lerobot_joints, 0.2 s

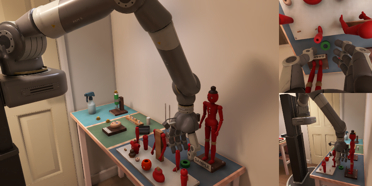R joints 62 67 30 95 -65 40 -78, 494 -344 764, 0 0 -100, 36 93 0, 51, tips 0 -39 176, 30 35 178, 0 36 178, -30 36 178. Torso joints 844. Base. Camera -156 -782 1243, 66 70 -28, 72 -69 -5
{"j1.pos": 61.6, "j2.pos": 66.6, "j3.pos": 30.1, "j4.pos": 95.0, "j5.pos": -64.8, "j6.pos": 39.9, "j7.pos": -78.4, "grip.pos": 33, "thumb_x.pos": 0.0, "thumb_y.pos": -38.5, "thumb_z.pos": 175.9, "index_x.pos": 30.3, "index_y.pos": 35.5, "index_z.pos": 178.0, "middle_x.pos": 0.0, "middle_y.pos": 35.8, "middle_z.pos": 178.4, "ring_x.pos": -30.3, "ring_y.pos": 35.8, "ring_z.pos": 178.0, "t1.pos": 844.2, "forward.pos": 0.0, "left.pos": 0.0, "turn_left.pos": 0.0}

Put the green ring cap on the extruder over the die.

{"j1.pos": 60.9, "j2.pos": 68.1, "j3.pos": 29.4, "j4.pos": 93.7, "j5.pos": -65.0, "j6.pos": 39.4, "j7.pos": -78.2, "grip.pos": 33, "thumb_x.pos": 0.0, "thumb_y.pos": -38.0, "thumb_z.pos": 175.8, "index_x.pos": 30.3, "index_y.pos": 35.9, "index_z.pos": 178.1, "middle_x.pos": 0.0, "middle_y.pos": 36.0, "middle_z.pos": 178.4, "ring_x.pos": -30.3, "ring_y.pos": 35.3, "ring_z.pos": 178.0, "t1.pos": 844.2, "forward.pos": 0.0, "left.pos": 0.0, "turn_left.pos": 0.0}
